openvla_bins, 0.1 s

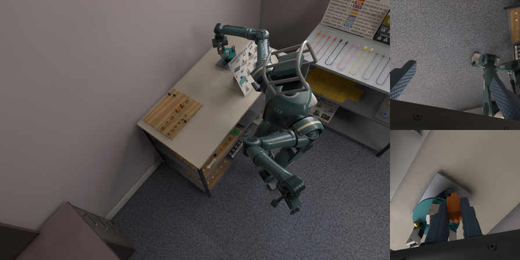R 197 -598 1895, 15 49 86, -98 20 6, 18. L 407 314 1114, 15 50 85, -34 -78 52, 110. Base. Camera 1548, -15 -50 -85

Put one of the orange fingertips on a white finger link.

138 117 131 132 138 145 25 128 128 128 128 128 128 255 128 128 128
